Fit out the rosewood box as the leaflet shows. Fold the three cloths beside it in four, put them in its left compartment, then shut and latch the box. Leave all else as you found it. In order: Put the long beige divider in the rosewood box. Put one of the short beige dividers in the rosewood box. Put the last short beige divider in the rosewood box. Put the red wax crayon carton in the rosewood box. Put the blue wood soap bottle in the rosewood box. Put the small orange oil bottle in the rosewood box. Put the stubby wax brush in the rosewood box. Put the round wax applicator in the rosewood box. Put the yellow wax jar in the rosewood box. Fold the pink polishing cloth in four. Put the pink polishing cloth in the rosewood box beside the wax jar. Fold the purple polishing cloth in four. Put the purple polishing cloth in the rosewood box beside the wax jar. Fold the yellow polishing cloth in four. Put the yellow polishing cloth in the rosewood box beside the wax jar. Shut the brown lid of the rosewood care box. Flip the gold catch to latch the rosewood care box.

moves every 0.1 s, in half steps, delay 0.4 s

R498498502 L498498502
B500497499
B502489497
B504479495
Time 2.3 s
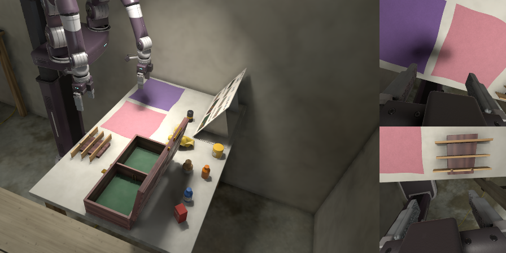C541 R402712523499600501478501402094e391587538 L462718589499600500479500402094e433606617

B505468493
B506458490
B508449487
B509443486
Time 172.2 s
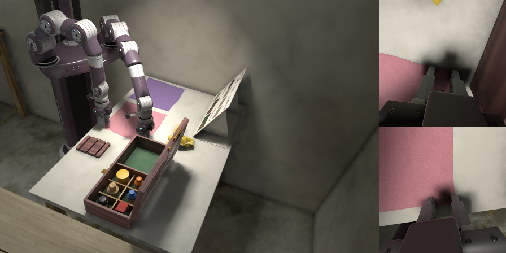C541 R414762545500600500465500406032e402635550 L472760521500600500465500406031e446664572

hold
R500500500
L498510502
R500502500 L498508502
R502504498 L498506502
hold
R502504500 L498504502
hold
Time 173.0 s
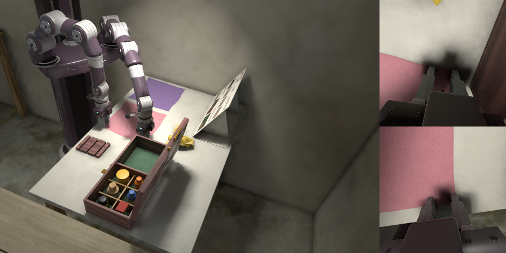C541 R414762545500600500465500406032e402636550 L472760521500600500465500406031e446665572

hold
R501504504500500500497 L499504506500500500497
R503504506 L501504508500500500508
R503504510500500500497 L502504512
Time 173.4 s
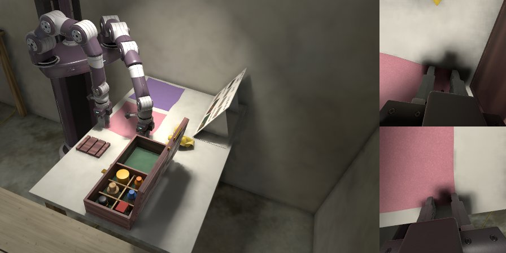C541 R415762545500600500465500406032e402636550 L472760521500600500465500406031e446664572

R503504510 L502504514500500500497
R501504510500500498497 L502504514
R502504512 L502504512500500500497
R502504512500500500497 L502504512
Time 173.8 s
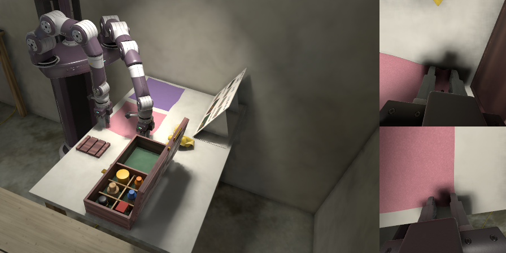C541 R415762545500600500465500406026e403636551 L472760522500600500465500406029e446664572

R501504510 L502504512500500500497
R501504508500500500497 L501504510
L501504506502500500497
R498504502500500500497 L499504504
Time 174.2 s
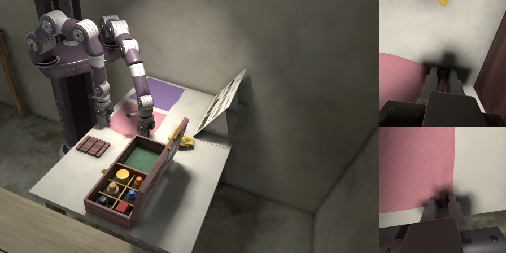C541 R416762547501600500465500406020e403636552 L472760524500600499465499406022e446662573

L499504504500500500497
R498504502500500500497
L499504504500500500497
R498504500500500500496 L499504504500500500495
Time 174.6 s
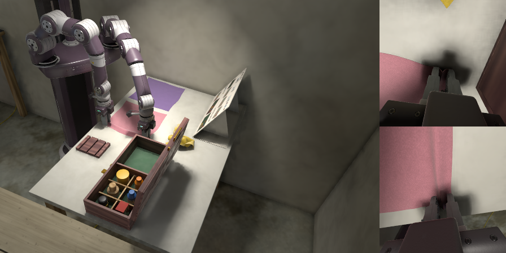C541 R416762548500600500465500406014e404636553 L473760525500600500465500406016e447661573

hold
R498504502500500500497 L498504502500500500497
hold
hold
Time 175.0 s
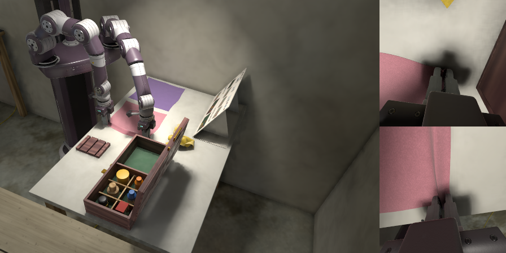C541 R416762548500600500465500406005e404636553 L473760525500600500465500406006e447661573

hold
hold
R498504500500500500504
hold
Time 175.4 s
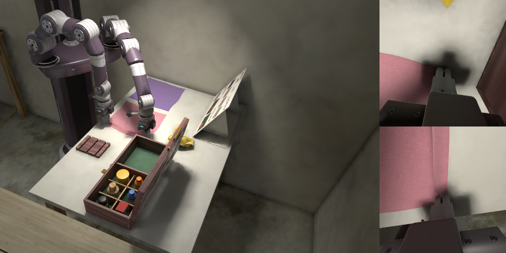C541 R416762548500600500465500406002e404636553 L473760525500600499465499406002e447661573

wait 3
R499500504 L499498506
R501492508 L501492510
R504478516498500500500 L504478516498500500500
R505466521496500503500 L505464521
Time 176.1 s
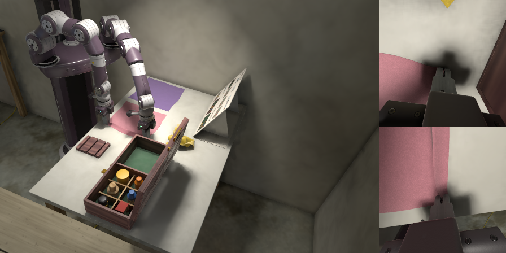C541 R416762548500600500465500406002e404636553 L473760525500600499465499406002e447661573

R506460527494500503500 L506458527496500503500
R508458529 L509458531496500503500
R511458531496500503500 L511460531496500503500
R511462533496500503500 L513462530496500503500
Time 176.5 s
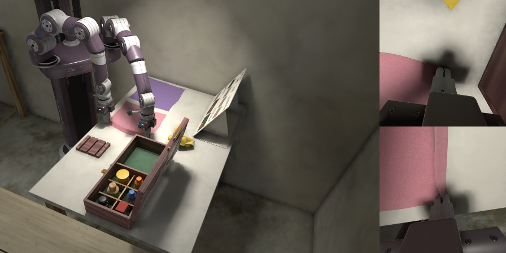C541 R417759550500600499465499406002e403634555 L474758527500600498465498406002e447658574

R511464535494500503500 L513462532496500503500
R511464535 L511462535496500503500
R512466537494500501500 L512464539494500503500
R512470539494500501500 L512468539494500503500
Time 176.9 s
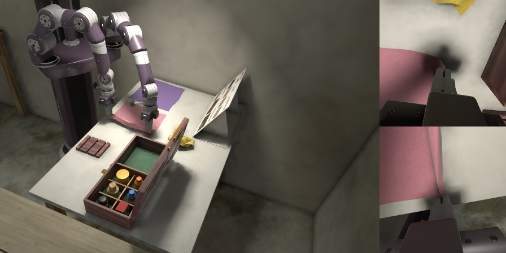C541 R419751556498600496465495406002e401627562 L476750533498600495465495407002e449647578

R512474541494500503500 L514474540494500503500
R514480542494500503500 L514480542494500501500
R514492542494500503500 L514492542494500503500
R514504542494500503500 L515502544494498503500
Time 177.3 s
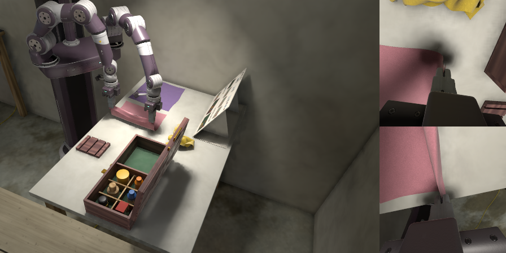C541 R422744563497600491465491407002e398622570 L479742540497600491465490407002e451637584

R514514542494500503500 L515514544496500503500
R514520540494500503500 L514520540494500501500
R512526539494500501500 L512526539494500503500
R512530537496500501500 L512528537
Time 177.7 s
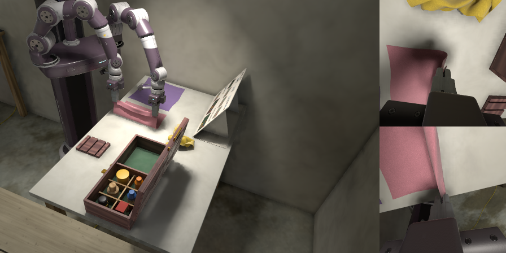C541 R425741571495599487465486407002e398620578 L482739549495599486465485407002e454631590

R511532535496500501500 L512532537496500501500
R511534533496500501500 L511534535494500501500
R509534531496500501500 L509536533
R509536531496500501500 L509536531496500501500
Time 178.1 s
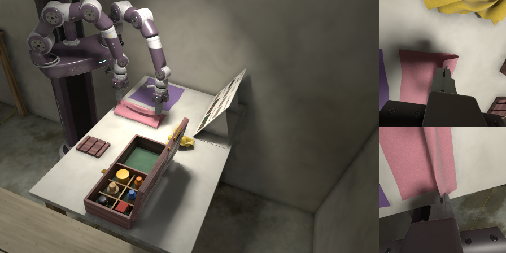C541 R428745580493598482466481408002e401625586 L485744557493598482466481408002e459632595

R508534529496500501500 L506536529496500501500
R508532525496498501500 L506532525496500501500
R505524519 L505524519
R502516512498500500500 L502514512498500500500
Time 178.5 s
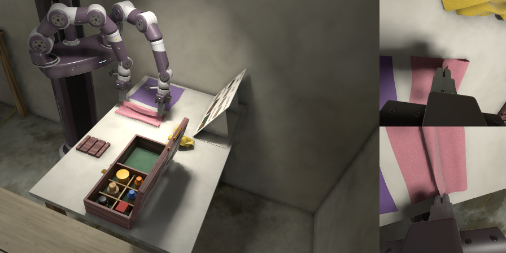C541 R431753586492597479466477409002e405633592 L488752564492597479466477409002e463637599

L499506506
L498500502
hold
hold
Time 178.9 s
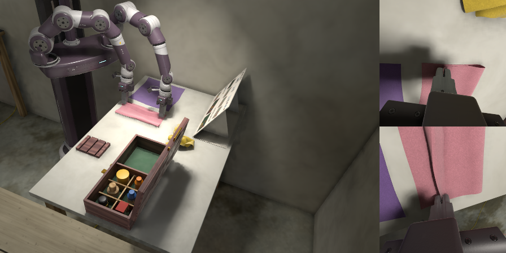C541 R433759591491597476467474409002e407641597 L490758569491597476466475410002e466643602

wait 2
L496498499
hold
L496496499
hold
L496498501
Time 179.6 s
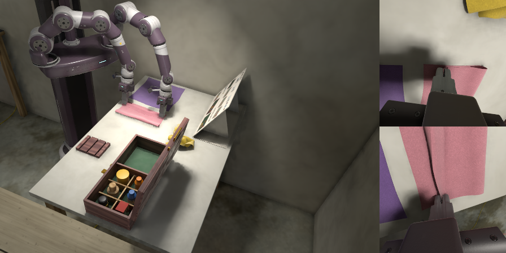C541 R433760591491597476466474409002e408642597 L490759569491597476466474410002e467643602

hold
R498498502500500500538 L498498502500500500538
R501498506 L501496506
R501496510 L501496510
R504496514 L502494514
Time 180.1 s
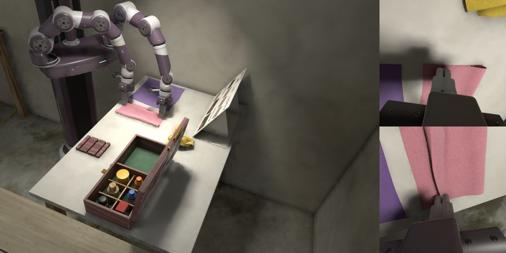C541 R433760591491597476466474409002e408642597 L489759569491597476466474410002e466643602

R507494519 L505494518
R508494523 L506494523
R508494525 L508494527
R508494527 L508494529
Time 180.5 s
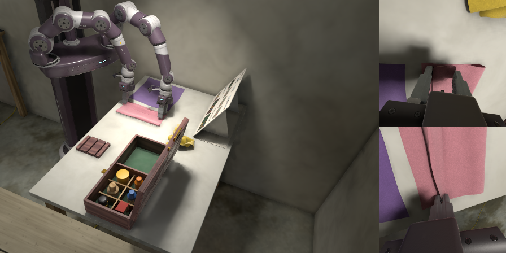C541 R433759593491597476466474409003e408642598 L490759570491597476466474410040e467643603

R510490525502500498500 L508490525502500500500
R510482515506500497500 L505482519504500499500
R512470500510500497500 L501472510508500497500
R512460486512500496500 L500462498511500494500
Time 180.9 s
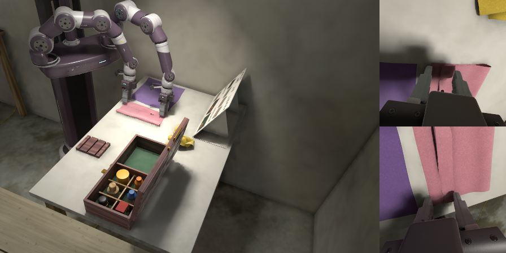C541 R435759598491596476466474410040e408643601 L492758575491597476466474410040e468642606

R511454480513500494500 L499456492515500494500
R511452476515500494500 L499452490515500494500
R511456478513500494500 L497458492513500494500
R508466485510500497500 L497468496512500496500
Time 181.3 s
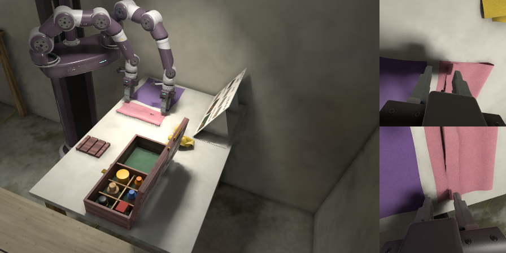C541 R438754600492598480466479408040e407640601 L493754579492597479466478409040e468638608

R505478491506500499500 L498480498
hold
L498496500502500500500
R498498500500500498500
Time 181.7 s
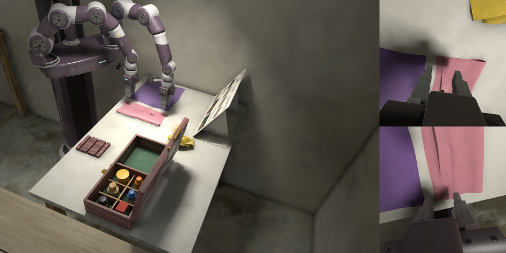C541 R441745595497599490465489407040e405631594 L493745577497599489465489407040e464630605

hold
hold
hold
hold
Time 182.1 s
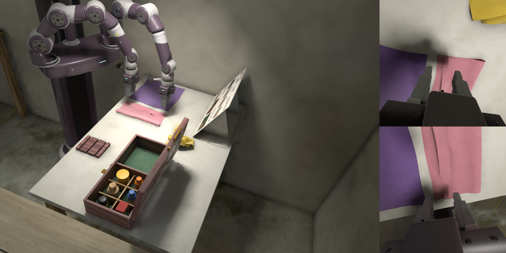C541 R442743595497600492465491407040e404629592 L493743577497600492465491407040e463629604

R493500495502500500493 L495500493500500498493
R486504490504500499500 L489502483502500498500
R477510479506500497500 L484506472506500497500
R469514470508500497500 L480510461508500497500
R469516468510500497500 L479514457508500497500
